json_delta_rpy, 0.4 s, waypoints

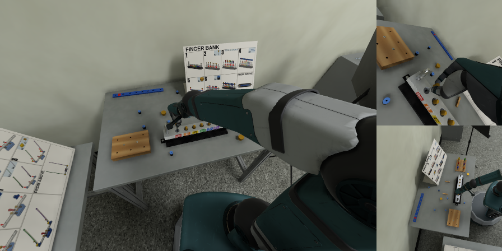R 407 262 920, 0 0 -100, 82 57 0, 0, tips 15 36 124, 16 57 125, 7 45 64. Base. Head 5 53. Camera 14 179 1424, 61 5 -79, 8 -100 0

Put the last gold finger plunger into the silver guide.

{"arm": {"position": {"x": 0.0, "y": 0.0, "z": -6.0}, "rotation": {"roll": 0.0, "pitch": 0.2, "yaw": 0.2}, "thumb": {"thumb_x": 1.2, "thumb_y": 12.1, "thumb_z": -3.8}, "index": {"index_x": 2.1, "index_y": -12.3, "index_z": -4.9}, "middle": {"middle_x": 0.0, "middle_y": 0.0, "middle_z": -0.2}}}
